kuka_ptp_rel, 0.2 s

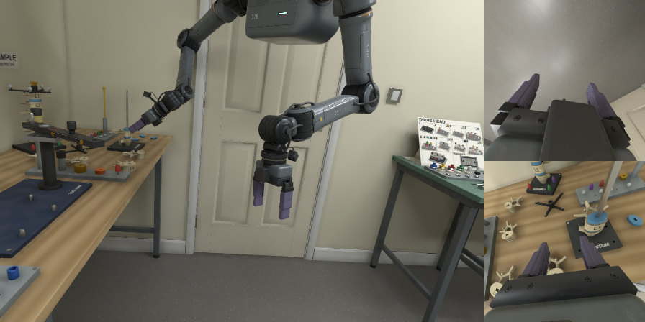R joints 17 65 -86 100 41 -59 -88, 368 -473 939, 58 -49 -65, -64 -77 0, 60. L joints -26 7 0 106 -1 -80 1, 273 301 884, 0 11 -99, -5 -99 -11, 94. Torso joints 658. Base. Camera 789 771 1213, -62 -73 -29, -78 62 11

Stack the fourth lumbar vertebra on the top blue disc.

R: PTP_REL {A1 2.71, A2 -7.83, A3 -1.55, A4 -2.90, A5 5.91, A6 -6.31, A7 -5.31}
L: PTP_REL {A1 0.06, A2 -0.01, A3 0.05, A4 -0.01, A5 -0.02, A6 -0.02, A7 -0.03}
